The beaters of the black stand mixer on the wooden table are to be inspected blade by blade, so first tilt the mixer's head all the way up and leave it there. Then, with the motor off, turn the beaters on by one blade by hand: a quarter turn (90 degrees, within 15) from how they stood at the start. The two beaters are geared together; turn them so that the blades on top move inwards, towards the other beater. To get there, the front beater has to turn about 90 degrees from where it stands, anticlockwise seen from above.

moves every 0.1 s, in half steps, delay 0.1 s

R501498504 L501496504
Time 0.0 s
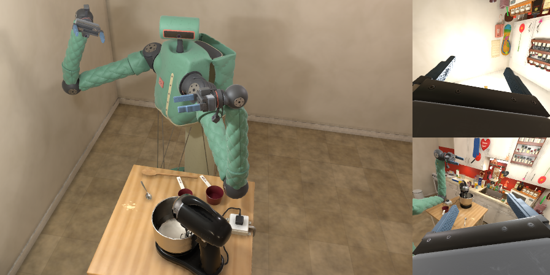C540 R379669630537507407415462463110e316779704 L487665498403507478519470407110e556785516

R501494504 L501494504
R501486504e503496496 L501486504e498494502
R501476504e504488497 L499476506e496484501
R501466506e504478499 L501464506e496474501
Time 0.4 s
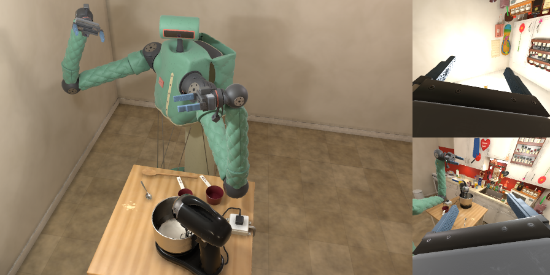C540 R379666630537507407415462463110e316777704 L487663498403507478519470406110e556782516

R501458506e504470499 L501456506e498464502
R499448506e503458496 L501446504e500454500
R501442504e501452494 L501440504e502448498
R501444504e501454494 L501444504e502452498
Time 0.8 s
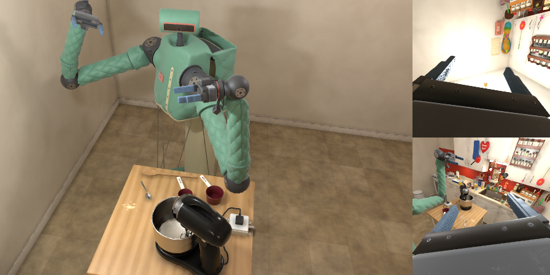C540 R379656631537507407415462463110e315767704 L487652498403507478519470406110e557772516

R499450504e503460494 L499450504e498458500
R499456504e504466497 L499454504e496462501
R499452504e503462496 L499450504e498458500
R501454504e503464496 L501452504e498462500
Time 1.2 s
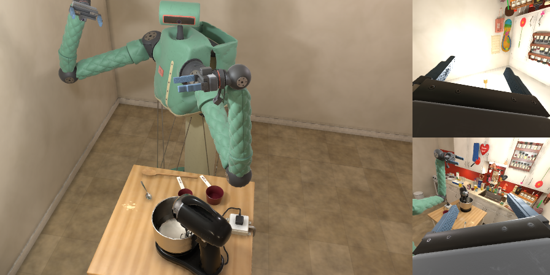C540 R378646630537507407415462463110e315757704 L487643498403507478519470406110e557762515

R501456504e503466496 L501456504e498464502
R501456504e504468497 L501456506e498464502
R501454506e504464497 L501452506e496460501
R501454506e504464497 L501452504e496460501
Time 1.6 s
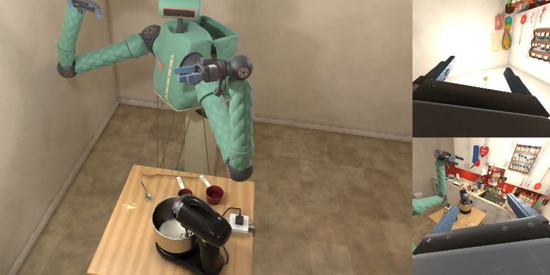C540 R379637630537507407415462463110e315747704 L487633498403507478519470406110e557753515

R499454506e504464497 L501452504e496460501
R499452504e503462496 L501450504e498460500
R501452504e503464496 L499452506e498460500
R501454504e503466496 L499454506e498462502
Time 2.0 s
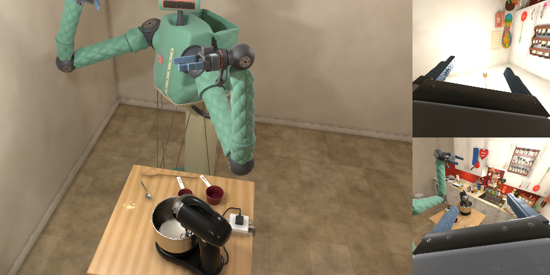C540 R379627630537507407415462463110e315738704 L487624498403507478519470406110e557743515

R501454504e504466497 L501454504e496462501
R501454506e504464497 L501452504e496460499
R501454506e503464496 L501452504e498460500
R499460506e504470497 L501458506e498466502
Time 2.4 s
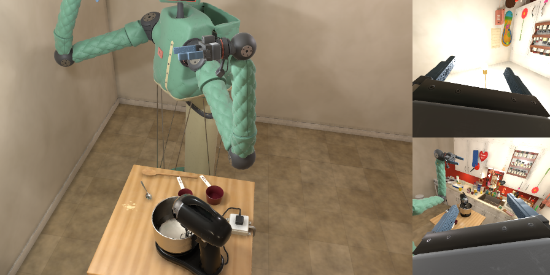C540 R379618631537507407415462463110e315729704 L487615498403507478519470406110e557734515

R499466504e506478497 L501466506e492474503
R501478504e508490499 L501478504e490486503
L499488504
hold
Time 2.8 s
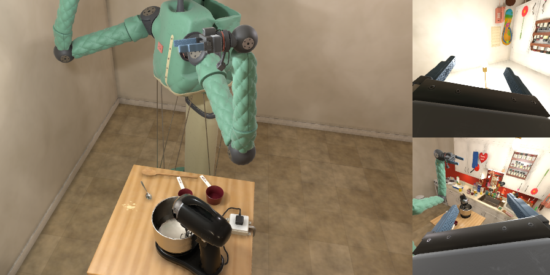C540 R379614630537507407415462463110e316724704 L487610498403507478519470406110e556730516

hold
hold
hold
L504512501495498493460
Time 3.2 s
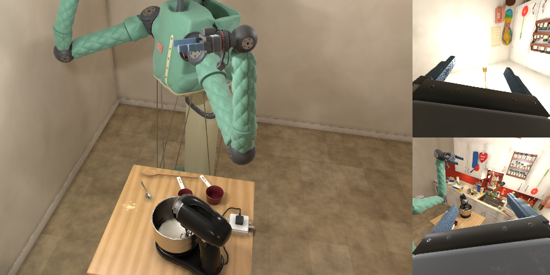C540 R379614630537507407415462463110e316724704 L487610498403507478519470406110e556730516

L505534493492494485460
L506554483487490476460
L507566477484488472463
L509572475484490468500
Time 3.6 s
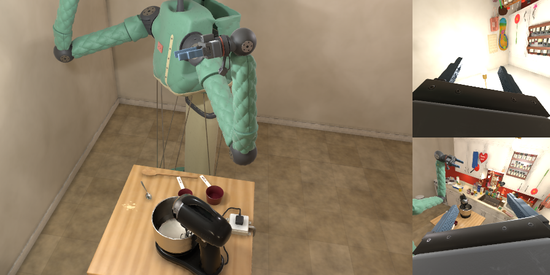C540 R379614631537507407415462463110e316724704 L488621494406519471519459411070e559733518

L509574475486490466500
L509574475484490466500
L509574475484492466500
L509574475487494464500
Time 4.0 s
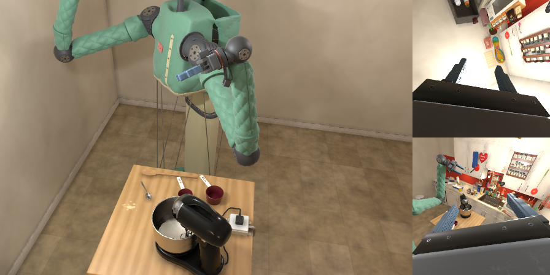C540 R379614630537507407415462463110e316724704 L489638488415537462513445417065e564738523

L509574475489494464500
L511574475489494464500
L511572475489496464500
L511572477489496464500
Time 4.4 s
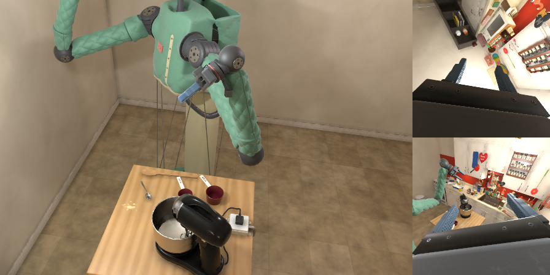C540 R379614630537507407415462463110e316724704 L491652482427552456502437422065e568741526

L511572477489498462500
L513570478491498462500
L513570476493498463500e528502518
L513572476493500463500
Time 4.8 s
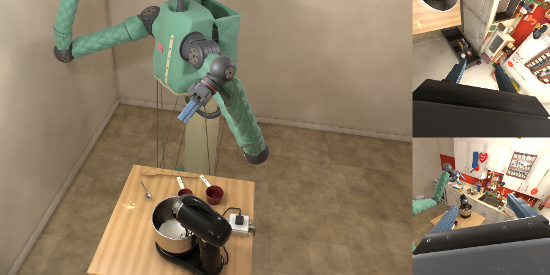C540 R379614630537507407415462463110e316724704 L494670475446568450484433427065e576743532

L513570476493500463500
L515572476495500461500
L515570478497502461500
L515568478497502461500
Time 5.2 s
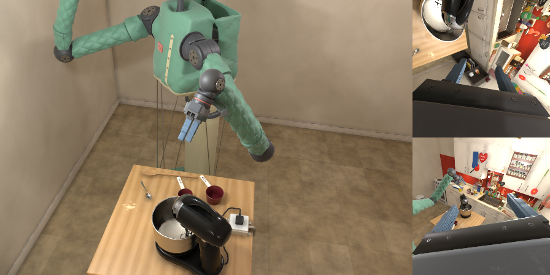C540 R379614630537507407415462463110e316724704 L497686469466578447465438430065e583742536

L515568476499502462500
L515568476501502464500
L515568476501502464500
L515568476501504462500e522466499
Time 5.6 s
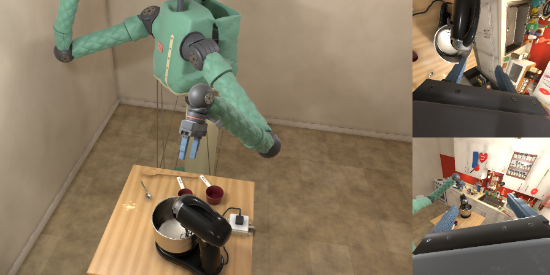C540 R379614630537507407415462463110e316724704 L499700464485584447450448431065e589739538

L515564476503504462500
L517564476505504462500
L517560476505502464500
L515548482506502472500e518438486
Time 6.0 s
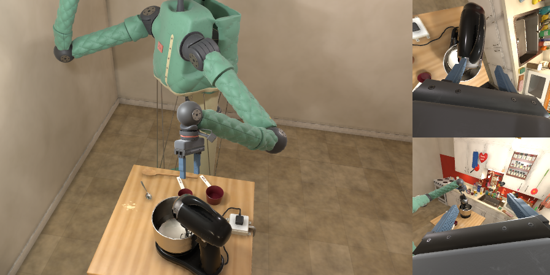C540 R379614630537507407415462463110e316724704 L503717457511586450434468431065e595730538

L512530487504502482500e518436486
L506514497501502490500e511452489
hold
L499494504
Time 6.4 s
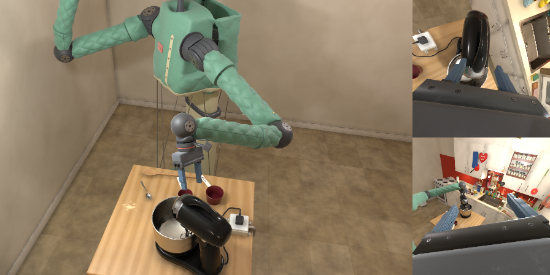C540 R379614630537507407415462463110e316724704 L504721455518586451431476432065e598722537

hold
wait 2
L501494504
L501492506
L501492508
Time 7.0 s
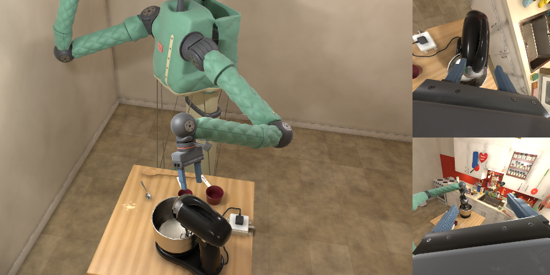C540 R379614630537507407415462463110e316724704 L504721455518586451431475432065e598722537

hold
hold
hold
L505516493e509468495
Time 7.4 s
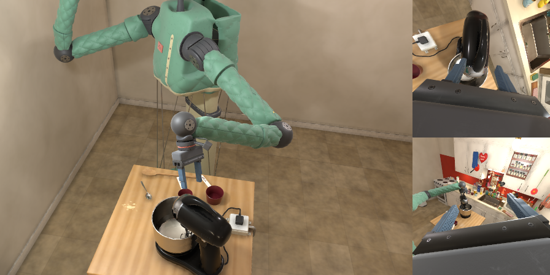C540 R379614630537507407415462463110e316724704 L504721455518586451431475432065e598722537

L511538479e514466500
L514554474
L514556474
L509542479
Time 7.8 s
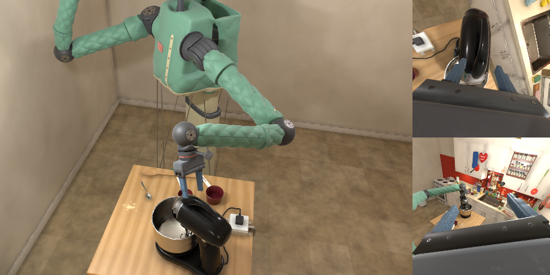C540 R379614630537507407415462463110e316724704 L507732449518586452431476432065e601721539

L506522489500500500460
L503508496500500500460
L502502502500500500460
L501496504500500500460
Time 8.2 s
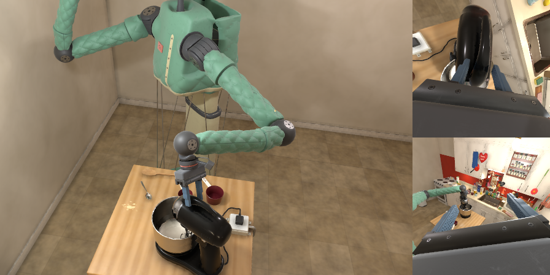C540 R379614630537507407415462463110e316724705 L507735447518586452431476431035e601721539

L501496506500500500465
hold
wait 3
L503488504503500504500
L508480501507500511500
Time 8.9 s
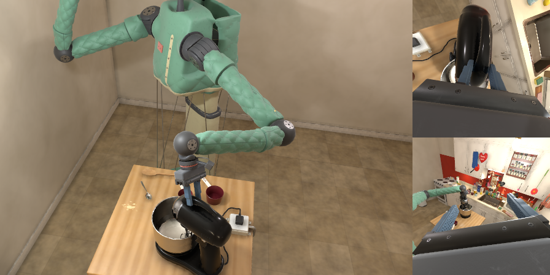C540 R379614630537507407415462463110e316724705 L507735447517586452431476432035e601722540

L517472494512498518500
L528464486517496524500
L535464480520496529500
L537466477520496531500
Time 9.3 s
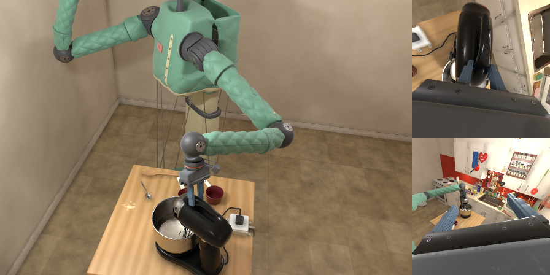C540 R378614630537507407415462463110e316724704 L510733445507592460433475430035e601726541

L540470475520496531500
L542474475520496533500
L542480473522496533500
L542484473520496533500
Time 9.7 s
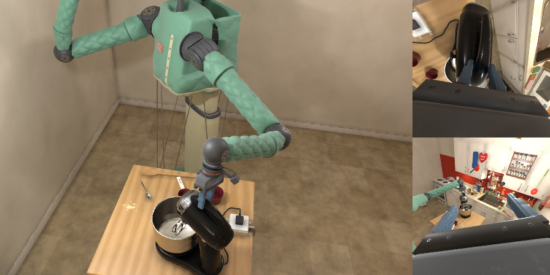C540 R379614630537507407415462463110e316724705 L518729439483597480440474424035e597731540

L542488475518496531500e493492489
L537492477516496528500e503478490
R501496506 L535496480515496524500e501480490
L530496484512496520500e495490491
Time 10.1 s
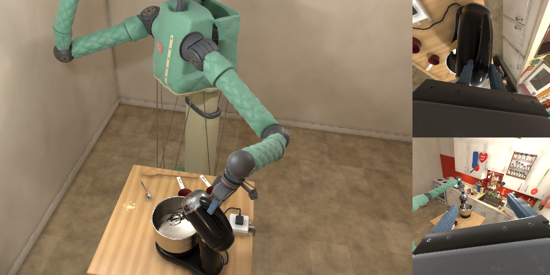C540 R379614630537507407415462463110e316724704 L525728433463593496446475420035e597729539

L522498489508496515500
L515496494505496511500
L508496499501496506500
hold
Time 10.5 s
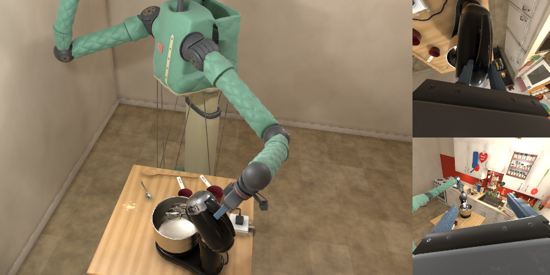C540 R379614630537507407415462463110e316724705 L528729431454589502449475418035e596730539

hold
hold
L506494503498498500512
hold
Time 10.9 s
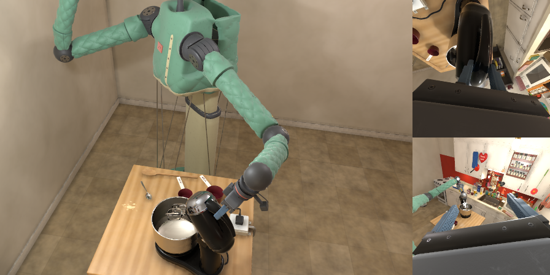C540 R378614631537507407415462463110e316724704 L528729431454589501449475418035e596730539

hold
hold
R497498506 L499490504498500500513
L507470505492502499500
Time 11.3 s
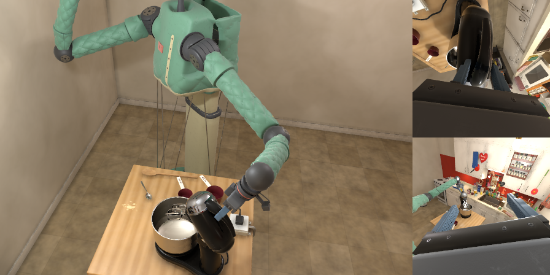C540 R379613630537507408415462463110e316724705 L530729430454589501450474417057e597730539

L521444511484506498500
L530428534476510495500
L529430558471512494460
L511464582469512494460
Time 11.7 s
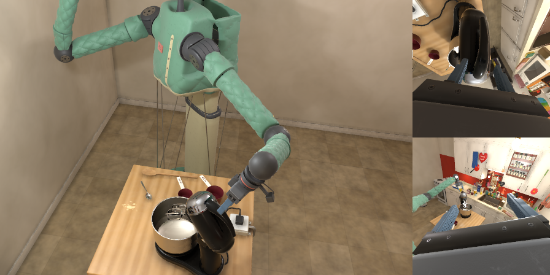C540 R378614630537507407415462463110e316724705 L534718434456589491445465424060e599733543

L491504596471512494460
L475536598471512492463
L464550590469512492500
L457560581471512494500
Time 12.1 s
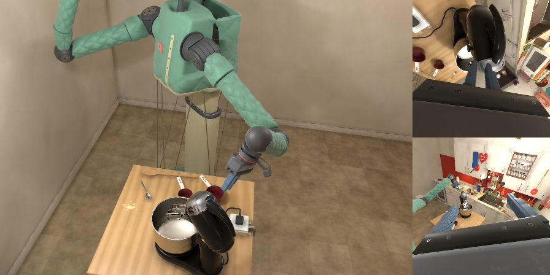C540 R379613631537507407415462463110e316724704 L532720453459588474437452439000e602750558

L454568577471514494500
L452572570469514494500
R501498506 L449576564469514494500e495570582
L447578554469514494500
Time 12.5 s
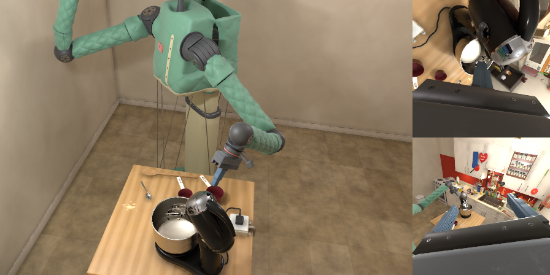C540 R378614630537507408415462463110e316724704 L522735468460582458429444457000e603766577

L442580543469512494500
L440588524469512494500
L443586505471512494500e479544550
L453568490476510495500
